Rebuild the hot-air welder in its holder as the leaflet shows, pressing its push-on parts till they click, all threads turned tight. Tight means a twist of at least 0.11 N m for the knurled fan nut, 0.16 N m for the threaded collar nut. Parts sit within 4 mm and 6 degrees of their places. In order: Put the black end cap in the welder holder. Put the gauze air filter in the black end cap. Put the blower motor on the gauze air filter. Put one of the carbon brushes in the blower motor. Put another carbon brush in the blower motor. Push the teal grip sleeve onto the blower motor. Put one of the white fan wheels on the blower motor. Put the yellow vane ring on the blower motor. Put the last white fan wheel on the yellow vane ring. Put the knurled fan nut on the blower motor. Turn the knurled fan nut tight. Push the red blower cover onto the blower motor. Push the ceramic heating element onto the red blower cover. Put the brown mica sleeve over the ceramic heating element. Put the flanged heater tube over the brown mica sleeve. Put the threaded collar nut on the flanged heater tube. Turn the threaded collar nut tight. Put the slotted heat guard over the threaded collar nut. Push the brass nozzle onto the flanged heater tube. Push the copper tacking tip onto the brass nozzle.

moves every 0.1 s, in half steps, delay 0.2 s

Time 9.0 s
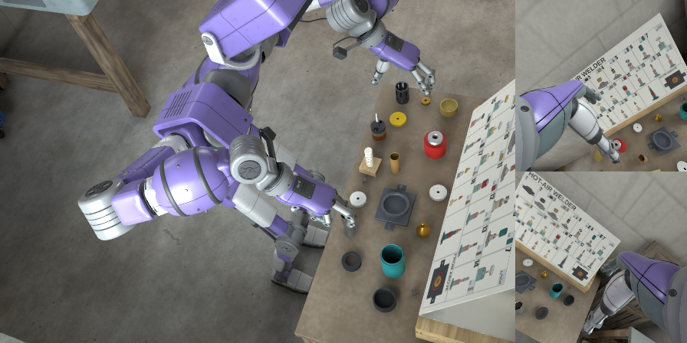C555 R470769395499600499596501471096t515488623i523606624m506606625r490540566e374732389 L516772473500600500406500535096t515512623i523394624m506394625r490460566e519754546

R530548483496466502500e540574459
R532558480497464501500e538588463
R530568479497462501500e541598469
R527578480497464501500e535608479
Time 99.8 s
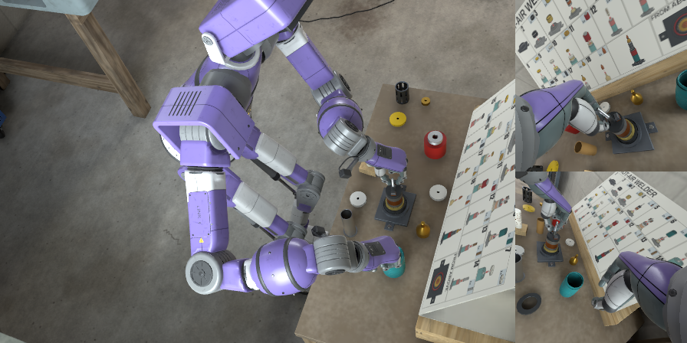C555 R494831393500600500591500541013t515527624i515567626m506543574r490540566e402802385 L507846456502600500400502508001t515465625i516443625m506455562r490457556e472832525

hold
hold
hold
L503498499
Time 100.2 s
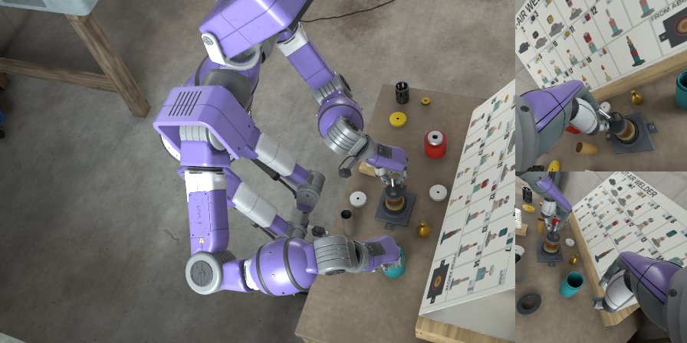C555 R494831393500600500591500541013t515527624i515567626m506543574r490540566e402802385 L507846456502600500400502508001t516464625i516443625m506455562r490457556e472832525

L503500499
L503504499
L500508500
hold
L500504500
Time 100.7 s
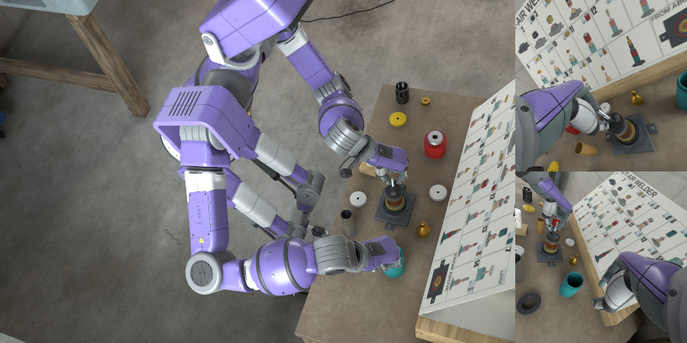C555 R494831393500600500591500541013t515527624i515567626m506543574r490540566e402802385 L507846456502600500400502508001t516464625i516443625m506455562r490457556e472832525

hold
hold
L500498500
L500494500
L500494500
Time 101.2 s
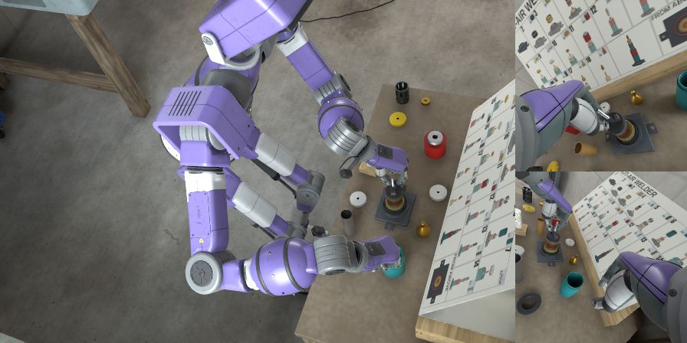C555 R494831393500600500591500541013t515527624i515567626m506543574r490540566e402802385 L507846456502600500400502508001t516464625i516443625m506455562r490457556e472832525

hold
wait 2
L499500502
L498500503
L498506503
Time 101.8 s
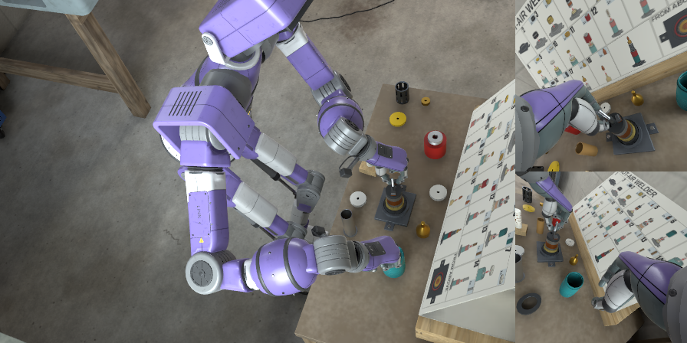C555 R494831393500600500591500541013t515527624i515567626m506543574r490540566e402802385 L507845456502600500400502508001t516464625i516443625m506455562r490457556e472832525

L499508502
L500506500
hold
hold
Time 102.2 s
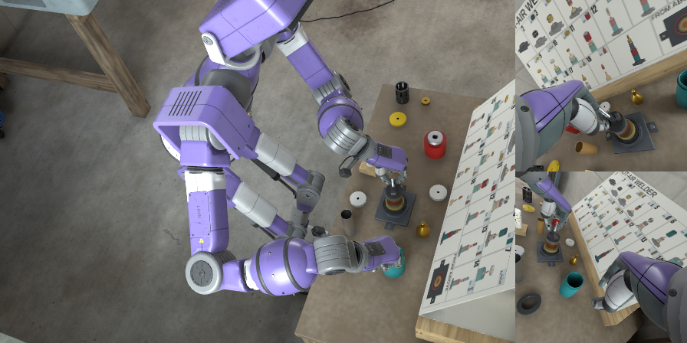C555 R494831393500600500591500541013t515527624i515567626m506543574r490540566e402802385 L507846457502600500400502508001t516464625i516443625m506455562r490457556e472833525

L500498500
L500494500
hold
hold
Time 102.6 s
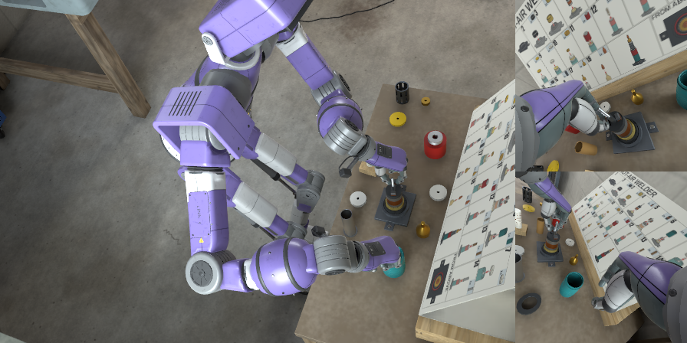C555 R494831393500600500591500541013t515527624i515567626m506543574r490540566e402802385 L507846457502600500400502508001t516464625i516443625m506455562r490457556e472832525

hold
L498500499
L497500501
L497504501
L500508500
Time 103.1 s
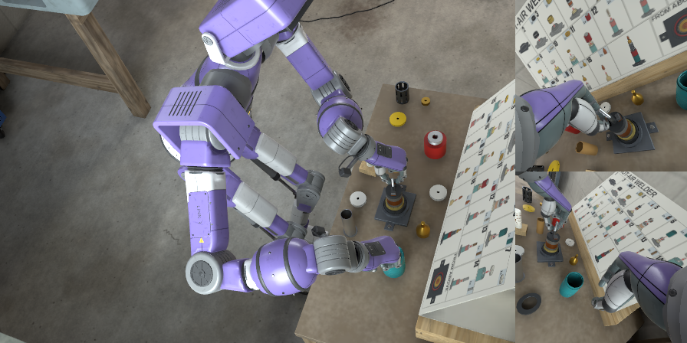C555 R494831393500600500591500541013t515527624i515567626m506543574r490540566e402802385 L506846456502600500400502508001t516464625i516443625m506455562r490457556e472832525

hold
hold
L500498500
L500494500
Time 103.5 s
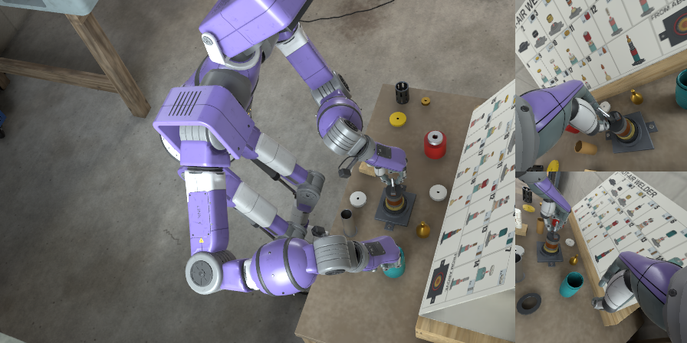C555 R494831393500600500591500541013t515527624i515567626m506543574r490540566e402802385 L506846456502600500400502508001t516464625i516443625m506455562r490457556e472833525

hold
hold
hold
L498500499
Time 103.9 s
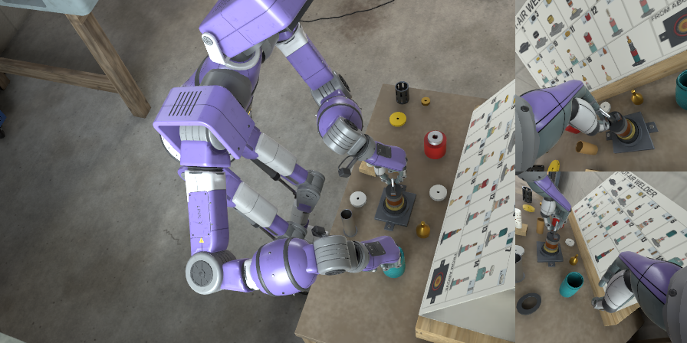C555 R494831393500600500591500541013t515527624i515567626m506543574r490540566e402802385 L506846456502600500400502508001t516464625i516443625m506455562r490457556e472832525

hold
L498504499
L498508499
L500506500
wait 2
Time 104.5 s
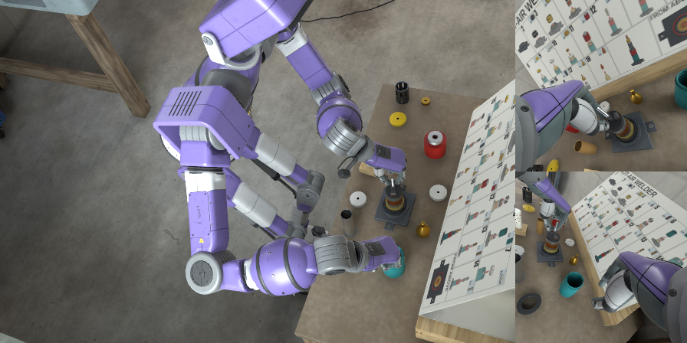C555 R494831393500600500591500541013t515527624i515567626m506543574r490540566e402802385 L506847456502600500400502508001t516464625i516443625m506455562r490457556e471833525

L500510500
L500518500
L499514502
hold
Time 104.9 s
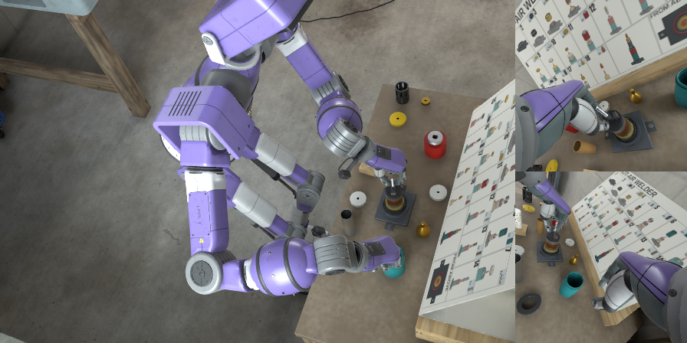C555 R494831393500600500591500541013t515527624i515567626m506543574r490540566e402802385 L506848456502600500400502508001t516464625i516443625m506455562r490457556e471833526

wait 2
Rt500499500i500502500m500500501
Rt500491502i500511502m499501512
Rt499477502i502524502m498513534
Rt500467500i506531499m498539547
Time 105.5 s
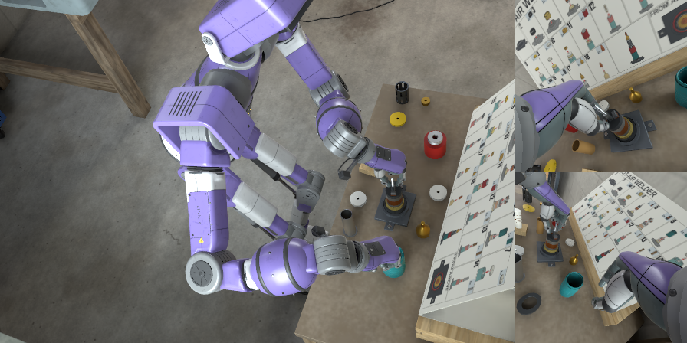C555 R493831393500600500591500541014t515527624i515568626m506543575r490540566e402802385 L506848456502600500400502508000t516464625i516442625m506455562r490457556e471833526

Rt500470497i506526496m499559537
Ri507515496m502546517
Rm502527502
Rm502511500
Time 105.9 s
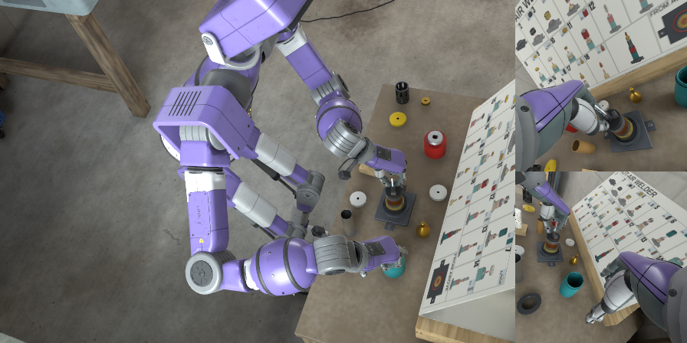C555 R494831393500600500591500541086t515493624i520599626m504589625r490540566e402802385 L506848456502600500400502508000t516464625i516442625m506455562r490457556e471833526

hold
hold
hold
hold
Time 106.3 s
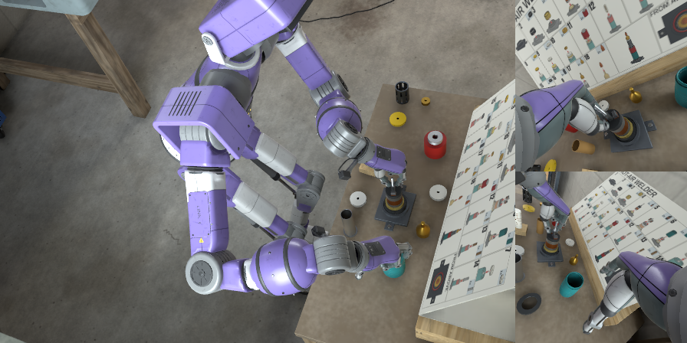C555 R494831393500600500591500541096t515488623i523601626m507607626r490540566e402802385 L506848456502600500400502508000t516464625i516442625m506455562r490457556e471833526

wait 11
Lt502486495i502512496
hold
hold
hold
hold
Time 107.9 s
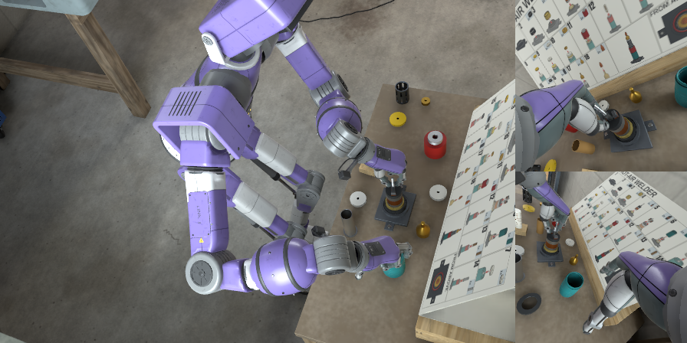C555 R494831393500600500591500541096t515488623i523601626m507607626r490540566e402802385 L506848456502600500400502508000t516464624i516442626m506455562r490457556e471833526

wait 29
L500504500
hold
hold
hold
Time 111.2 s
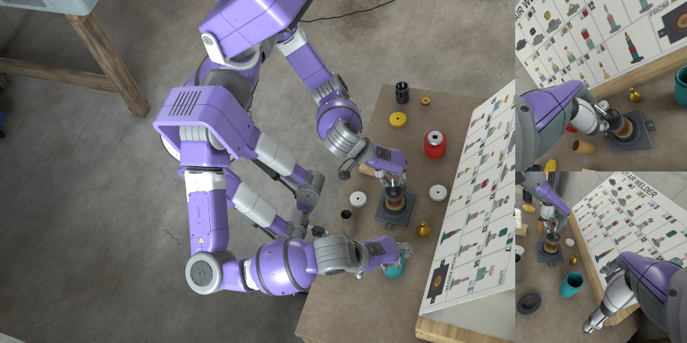C555 R494831393500600500591500541096t515488623i523601626m507607626r490540566e402802385 L506849456502600500400502508000t516464624i516442626m506455562r490457556e471833526

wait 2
Lt501487495i502513495
hold
Rt500504501i500502499m500499499 Lt501488496i502512496
R501498506500498500500t500508502i500498500m500495500 Lt501494499i501505499
R506496513500496500500t500507501i500498500 L500500500t501500500i500499500
R512514529500488500500i500500499m500494500 Lt500501500i500499500
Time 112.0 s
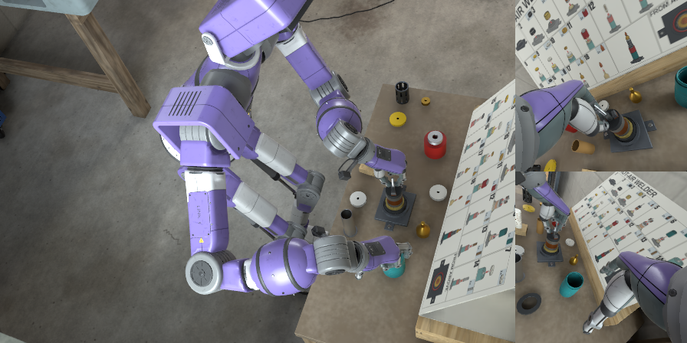C555 R494831393500600500591500541096t515490624i523600626m507606625r490540566e402802385 L506849456502600500400502508000t515464624i516442626m506455562r490457556e471833526

R516540541500480500500i501503498m500495500 Lt500502500i499499500
R518560550501476498500i501504498 Lt500502500i499498500
R520568551501472498500t500501500i501507498m500499500 Lt500504500i499496500
R517560544501478498500t500506501i500506498m500498500r500500499 Lt500509500i499492499m500501505r500502504
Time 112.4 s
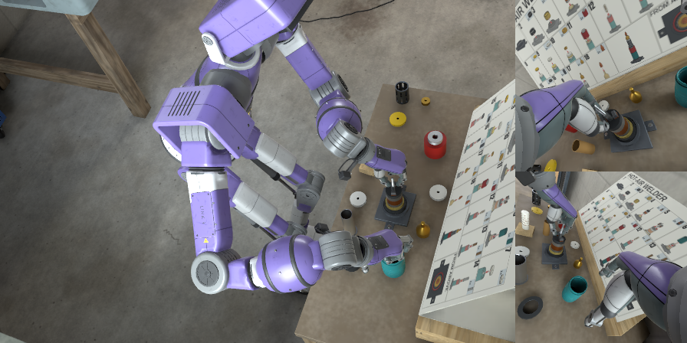C555 R496836400500600500586500551086t515496624i523595627m507599625r490540566e406806388 L506848456502600500400502508003t515465624i515440626m506455562r490457556e471833526

R513542532501486498500t500499500m500499500r500501500 Lt500510500m500501504r500503506
R505524518500492500500t500499500i500502499r500500501 L499490502t500509500i500497500m500501508r500503507e509496501
R503514509i500502498r500500501 L500474504500502500500t499502500m500500505r500501506e516494498
Ri501503498 L503464521500512500500t499498500m500500503
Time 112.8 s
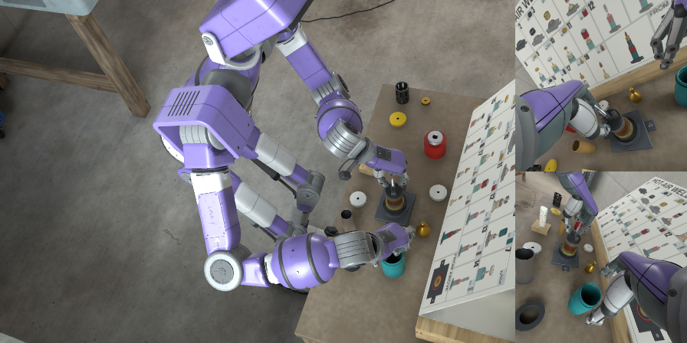C555 R499847409501600501578499562084t515498625i523597627m507597625r490540566e410811392 L506848456502600500400502508015t515474624i515432625m507456566r490460560e471833526

Ri501504498 L509464546500522500500t500497500m500500502r500499503
Ri501504498 L512468570500532500500m500500502
Rt500502500i500508498m500499500r500500499 L514474585501544503500
Rt500508501i500505499m500496500r500500498 L517478592501552503500m500500502
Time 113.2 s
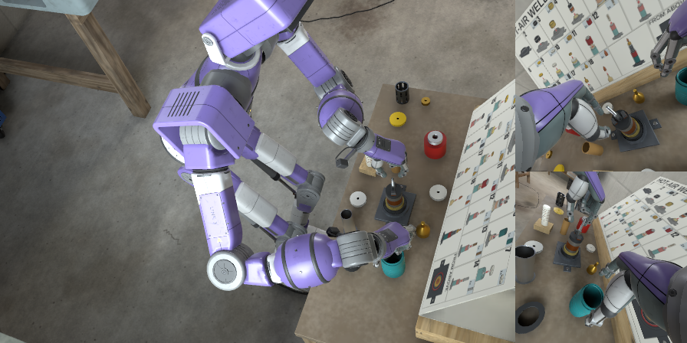C555 R500848409501600501578499563084t515497625i524595627m507597625r490540566e410812392 L507841463503600500402503519014t515474624i515433626m507457571r490460565e476833535

Rt501513501i500501500m500494500r500500497 L516480586501552503500m500500502e521478623
Rt500497500i500501499m500501500r500500501 L516482586502554501500e519466629
Ri500500499 L514486582502554501500
Ri500500499r500500502 L514486585501552503500
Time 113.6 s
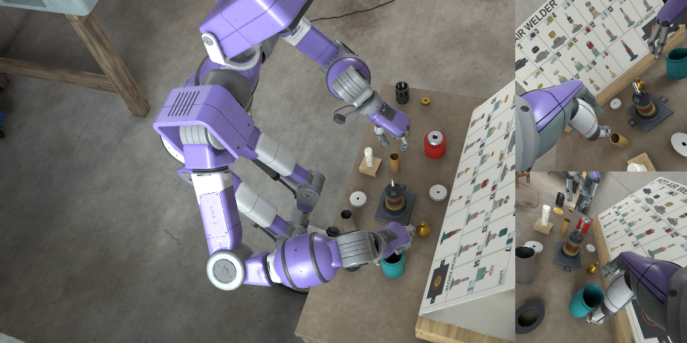C555 R500848409501600501578499563075t515506625i524599627m506593625r490540564e410812392 L510836482501600500417501555013t515473624i515433626m507457573r490460566e480828562

Ri500499499 L515484588501550503500
L514486582501544503500
Ri500499500 L515488574499534502500
L513490558499524502500
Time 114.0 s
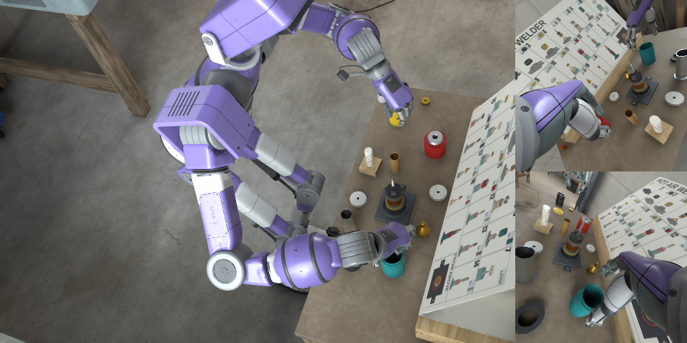C555 R500848409501600501578499563086t515497625i524598625m507597625r490540566e410812392 L513833501501600500444500583013t515473624i515433626m507457574r490460566e479815587

L507492540502514501500
L504496524502508501500
L503498514
hold
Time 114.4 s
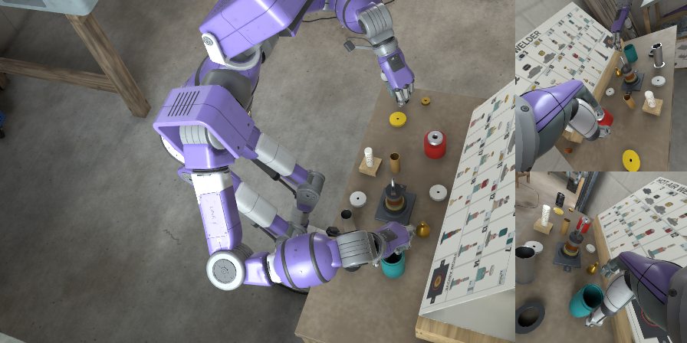C555 R500848409501600501578499563086t515496625i523597625m507597625r490540566e410812392 L515831512500600501458500591013t515473624i515433626m507457574r490460566e476807598

hold
R500514500i500499500m500499500
R500528500t500503500i500495500m500495500
R501538503
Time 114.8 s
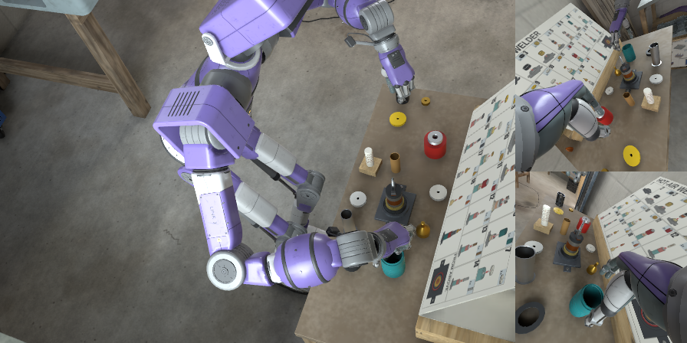C555 R500848409501600501578499563086t515496625i523597626m507597625r490540566e410812392 L515830513500600501459499591013t515473624i515433626m507457574r490460566e476806598

R501538503i500496500m500495500
R500530500t500503500i500496500m500495500
R500518500i500496500m500495500
Ri500496500m500495500
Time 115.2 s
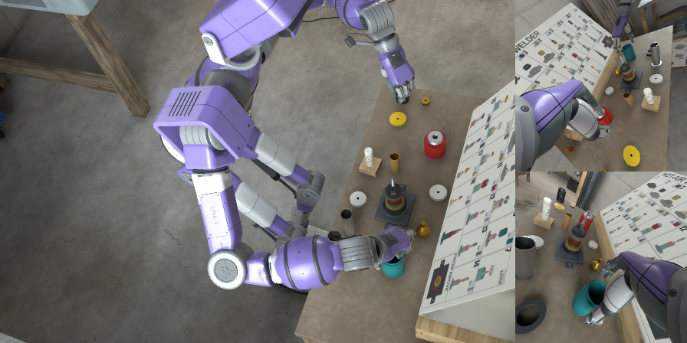C555 R500856410501600501578499563077t515499625i523592626m506591625r490540566e410814394 L516831513500600501459499591013t515473624i515433626m507457574r490460566e476806598

R500502500t500502499i500496500m500495500
Ri500496500m500495500
Rt500503500i500495500m500495500
Rt500505500i500495500m500495500
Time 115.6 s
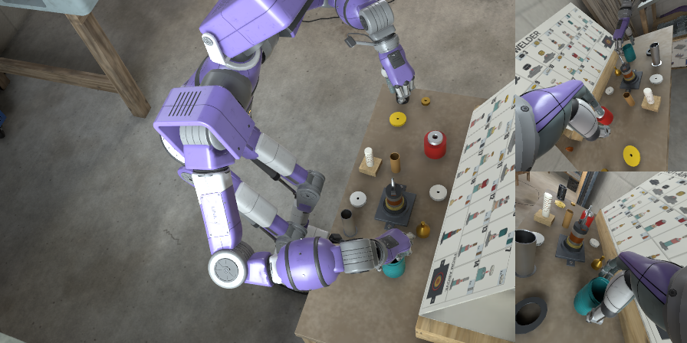C555 R500858410501600501578499563068t515503625i523587625m506585625r490540566e410815394 L516830513500600501458499591013t515473624i515433626m507457574r490460566e476806598

Rt500506500i500495500m500495500
Ri500495500m500495500
Rt500505500i500495500m500495500
Rt500505500i500495500m500499500
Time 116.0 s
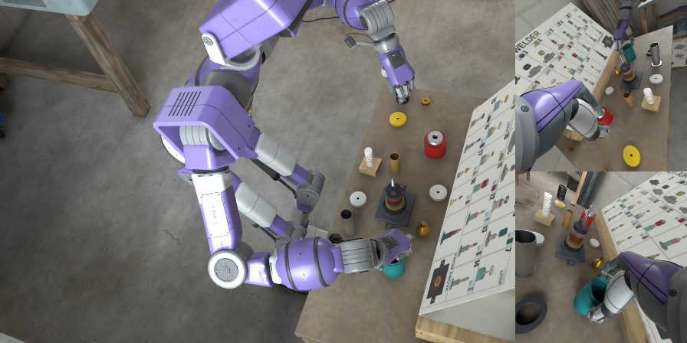C555 R500858410501600501578499563057t515508624i523581625m506579625r490540566e410815394 L516830513500600501458499591013t515473624i515433626m507457574r490460566e476806598

Rt500501500i500495500
Rt500505500i500498500m500497499
Rt501515499i500494499m500492498r500500497
Rt502526497i499490498m500488497
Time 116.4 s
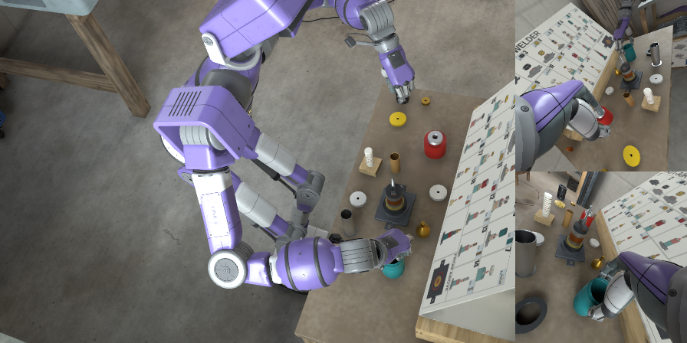C555 R500858410501600501578499563054t515509624i524577626m506578626r490540566e410815394 L516830513500600501458499591013t515473624i515433626m507457574r490460566e476806598

Rt502528496i499488498m499487497r500500497
R500498500t502528495i499486497m499485496r500500497
R500484500r500500497
R502464504r500500497
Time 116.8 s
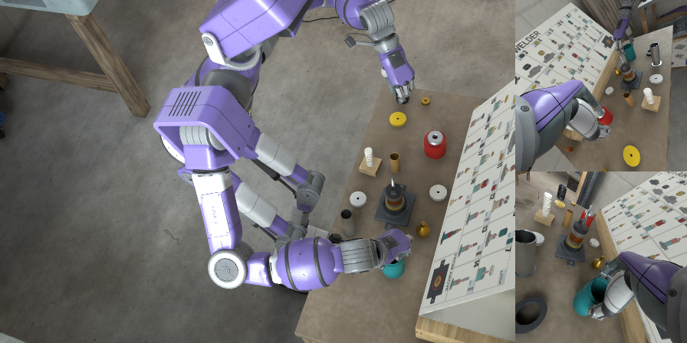C555 R500858410501600501578499563051t515511624i524576625m506577625r490540563e410815394 L516830513500600501458499591013t515473624i515433626m507457574r490460566e476806598

R503440518t501528495r500500497
R503422535
R507412552r500501497
R509412568
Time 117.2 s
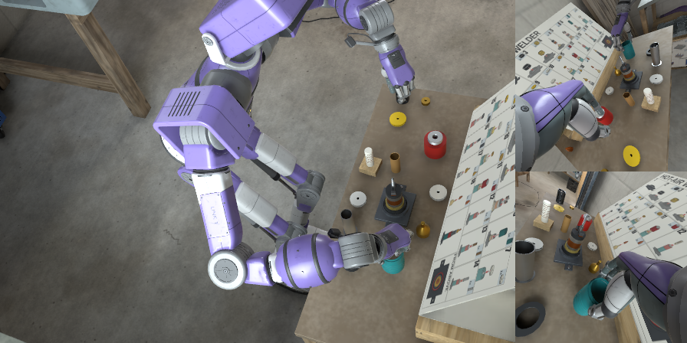C555 R500848412501600501578499563050t515511624i524576625m506576625r490540559e411812392 L516831513500600501458499591013t515473624i515433626m507457574r490460566e476806598

R511416579e550500508
R511416586i498487498r500501499
R512424589
R512428589
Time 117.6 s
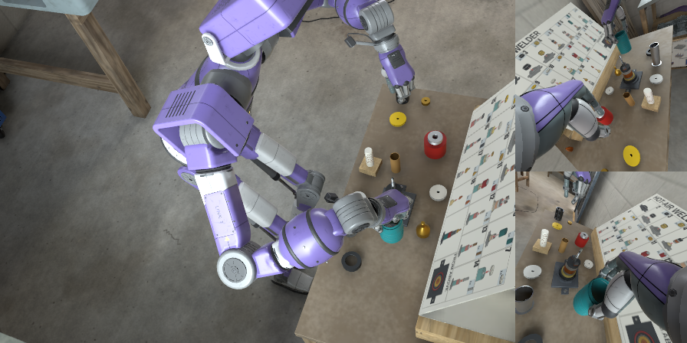C555 R502829427501600500578499563050t515511624i524576625m506576625r490541557e422811393 L516830513500600501458499591013t515473624i515433626m507457574r490460566e476806598

R513438584r500501499
R511456576501498498500
R508486558
R506512542503500499500
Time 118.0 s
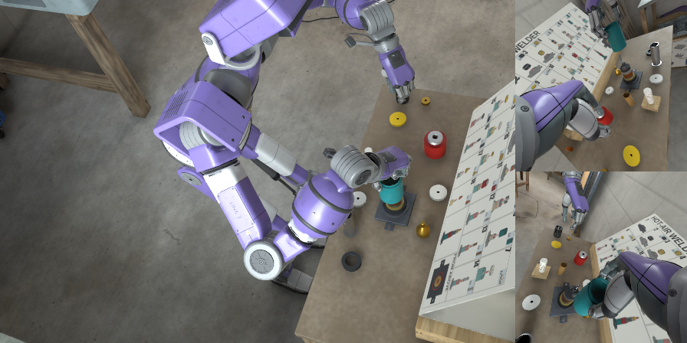C555 R505815446501600500578499563050t515511624i523576625m506576625r490543556e437809398 L516831513500600501458499591013t515473624i515433626m507457574r490460566e476806598

R505540522
R503556507
R500550500
R500534500
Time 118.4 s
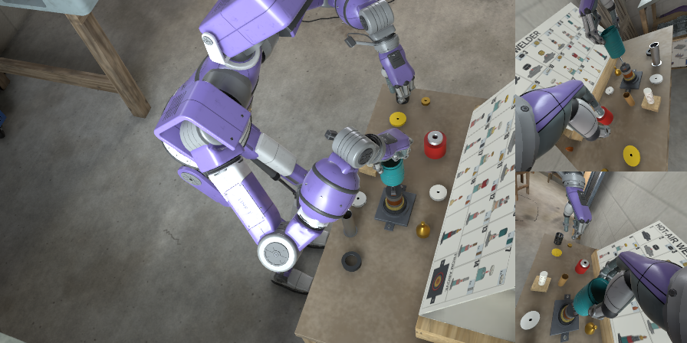C555 R506820453501600501578498563050t515511624i523576625m506576625r490543555e437813401 L516831513500600501458499591013t515473624i515433626m507457574r490460566e476806598

R500522500
R500512500
hold
R500502500
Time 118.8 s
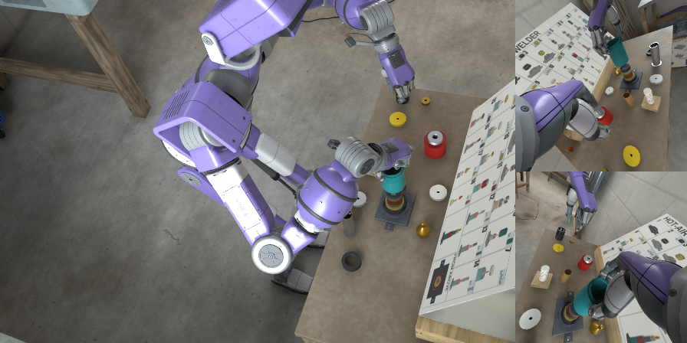C555 R506826453502600501578498563050t515511624i523576625m506576625r490543555e434815402 L516830513500600501458499591013t515473624i515433626m507457574r490460566e476806598

hold
hold
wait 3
R500516500497500501500
R500534500
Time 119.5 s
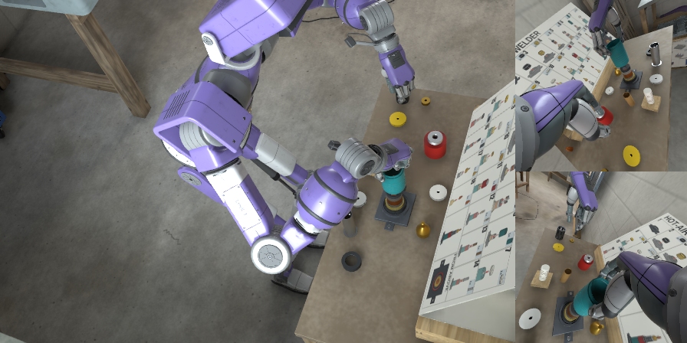C555 R506827453502600501578498563050t515511624i523576625m506576625r490543555e434815402 L516831513500600501458499591013t515473624i515433626m507457574r490460566e476806598

R497556501499500502500
R497568501498500503500
R500568500
R502556501
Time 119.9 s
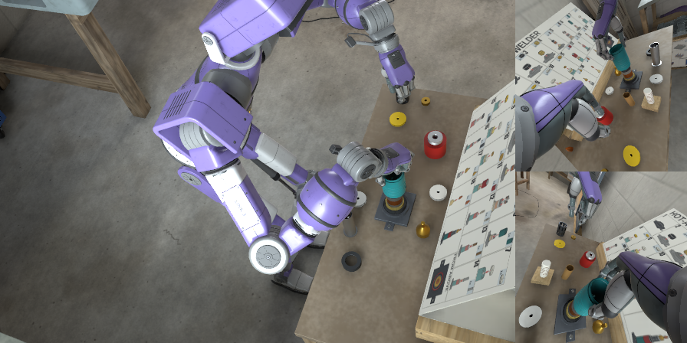C555 R506836453500600500578500563050t515511624i523576625m506576625r490543555e430818403 L516831513500600501458499591013t515473624i515433626m507457574r490460566e476806598

R500536500498500499500
R500524500
R500516500m500486497
R500512500
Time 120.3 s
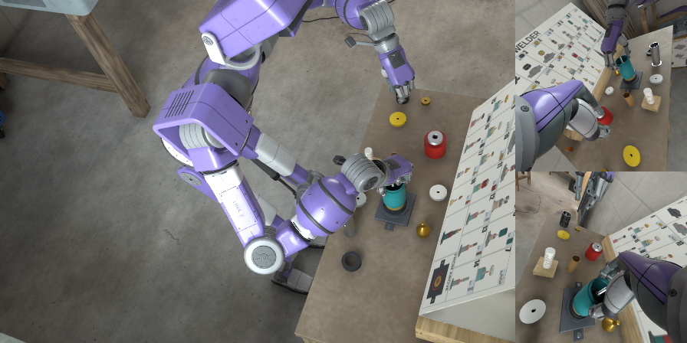C555 R506846453500600499577501563050t515511624i523576625m506576625r490543555e427821404 L516830513500600501458499591013t515473624i515433626m507457574r490460566e476806598

R500506500
hold
hold
R500506500t502540489i498480495m500480493
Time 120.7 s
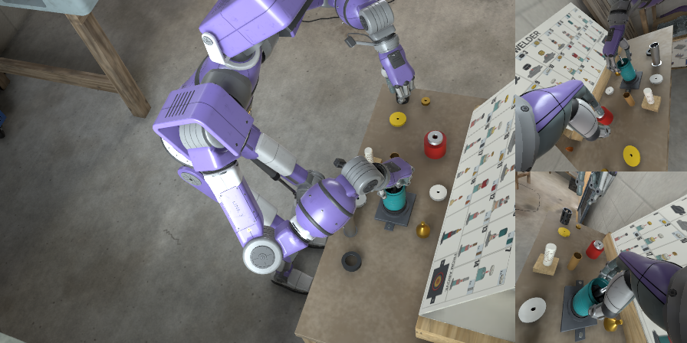C555 R506849453500600499577501563050t515511624i523576625m506576626r490543555e426821405 L516830513500600501458499591013t515473624i515433626m507457574r490460566e476806598

R500514500t503546486i498477494m500477492
R500518500t504547485i498475493m500475491
R500522500t505548485m499476492
R498526499
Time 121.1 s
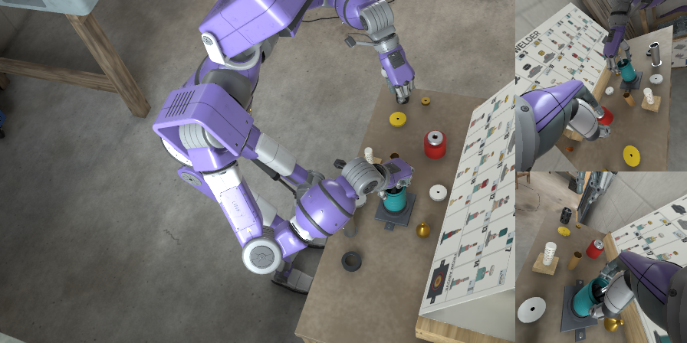C555 R506850453500600499578501563049t514511624i524575625m507576625r490543555e426822405 L515830513500600501459499591013t515473624i515433626m507457574r490460566e476806598

R497530501
R498530499
R498528499
R498524499
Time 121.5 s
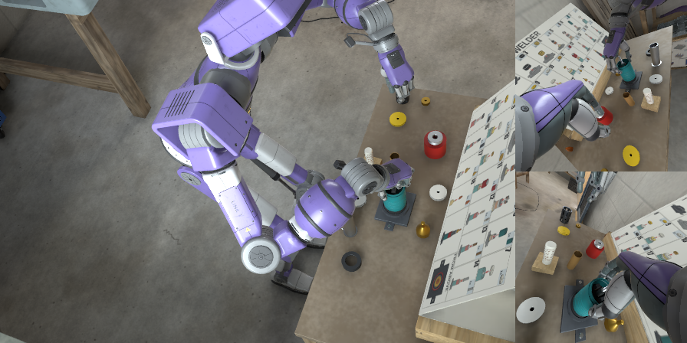C555 R506850453501600499578500563049t514509624i524573625m506574624r490543555e425822405 L515830513500600501458499591013t515473624i515433626m507457574r490460566e476806598

R498520499
R498518499
hold
hold
R498514499t502527496i499489498m499488497
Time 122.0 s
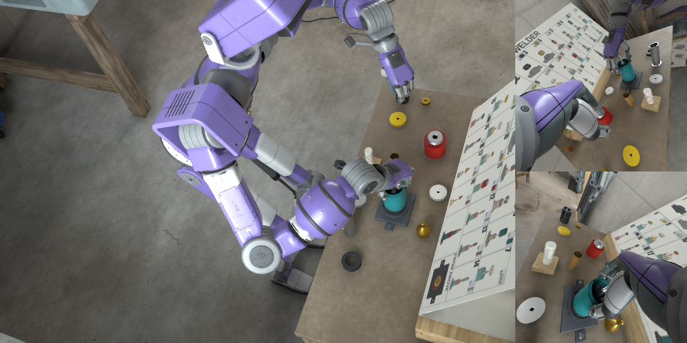C555 R506850453501600499578500563049t514509624i524573625m506574625r490543555e426822405 L515830513500600501458499591013t515473624i515433626m507457574r490460566e476806598

R498508499501498503500t499500500i500499500m500499500
R498506499t500499500i500501500m500501500
Rt500499500i500502500m500502500
Rt500499500i500502500m500502500 L500500500
R498502499t500498500i500502500m500502500
